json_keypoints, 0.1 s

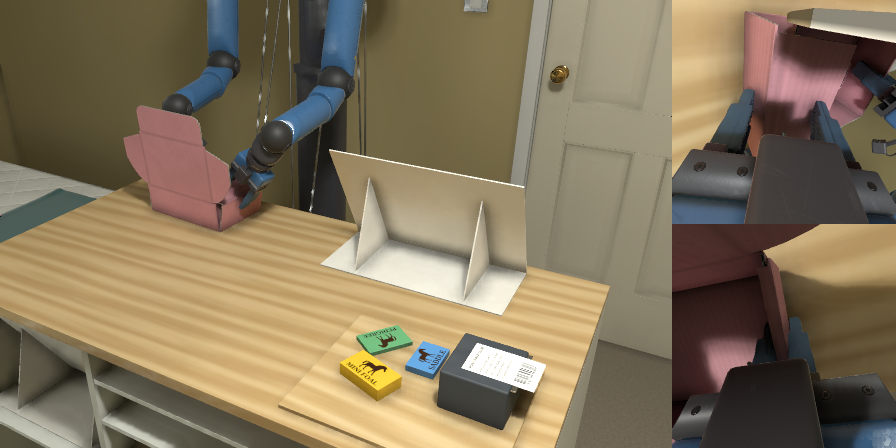R 476 -121 38, 26 -2 -96, -4 -100 1, 13. L 477 112 78, -3 -61 -79, -5 -79 61, 61. Base. Camera 1669 1103 737, -78 -45 -44, -51 86 0
{"right": {"points": [444.5, -119.4, 153.3, 476.8, -104.9, 37.4, 475.3, -138.0, 37.6]}, "left": {"points": [480.7, 185.3, 172.9, 474.9, 79.7, 103.1, 478.7, 143.6, 53.3]}, "base": [0.0, 0.0, 0.000]}

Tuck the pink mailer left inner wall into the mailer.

{"right": {"points": [444.9, -119.6, 151.9, 476.7, -111.5, 36.1, 475.8, -131.5, 36.1]}, "left": {"points": [472.1, 142.5, 179.0, 479.3, 73.1, 76.0, 484.4, 134.6, 55.5]}, "base": [0.0, 0.1, 0.000]}
